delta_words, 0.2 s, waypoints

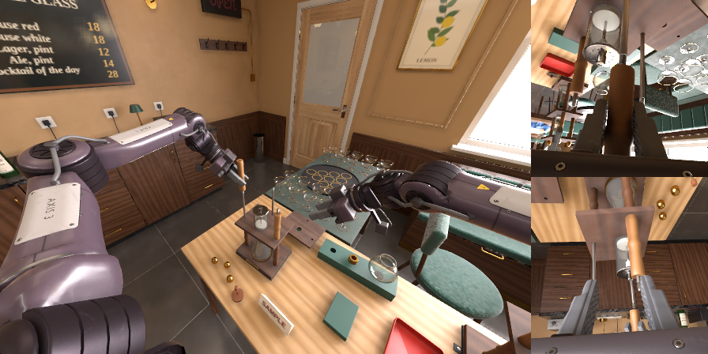R 156 382 393, -58 71 40, -58 -1 -82, 40. L -82 367 539, 69 71 -13, 18 0 98, 23. Base. Head 30 33. Camera 767, 0 55 84, 100 0 0

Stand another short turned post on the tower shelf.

R right 1 up 1 tipaway 0 L down 12 tipaway 0 close 23 B500500500 E500500
